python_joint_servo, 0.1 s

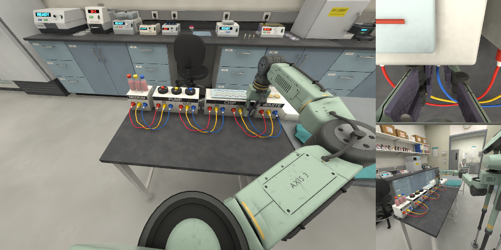R joints 64 103 -90 74 103 -93 11, 772 -271 63, 1 0 -100, -1 -100 0, 12. Torso joints 580. Base. Head 5 47. Camera 235 7 509, 68 6 -73, 9 -100 0
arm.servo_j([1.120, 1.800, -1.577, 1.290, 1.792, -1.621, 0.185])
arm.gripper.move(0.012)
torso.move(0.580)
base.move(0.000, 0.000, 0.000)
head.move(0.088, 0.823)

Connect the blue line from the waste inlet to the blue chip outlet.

arm.servo_j([1.116, 1.801, -1.579, 1.288, 1.794, -1.629, 0.186])
arm.gripper.move(0.024)
